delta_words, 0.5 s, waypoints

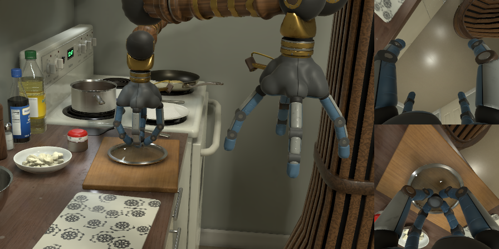R -119 529 1443, 0 100 1, -7 1 -100, 30, tips 0 -25 178, 22 0 177, 0 24 178, -29 -1 179. L 208 347 942, 0 100 0, 7 0 100, 195, tips 0 110 179, 110 0 179, 0 -110 179, -110 0 179. Camera 596, 1 31 95, 100 -4 0

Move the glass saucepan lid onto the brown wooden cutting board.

R down 1 tipaway 0 open 5t500496500i503500500m500502500r497500500 L right 1 tipaway 0
